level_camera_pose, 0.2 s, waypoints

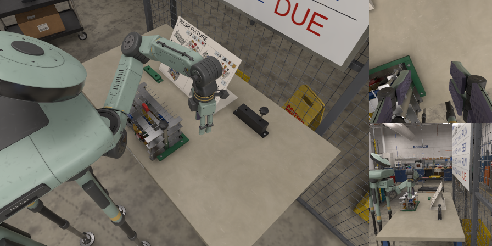R 61 735 528, 0 100 0, 33 0 -94, 54. Base. Camera 958, 0 81 58, 100 0 0
R515684382500600500533500406054 B500500500

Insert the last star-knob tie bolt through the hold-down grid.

R522685385500600500545500410054
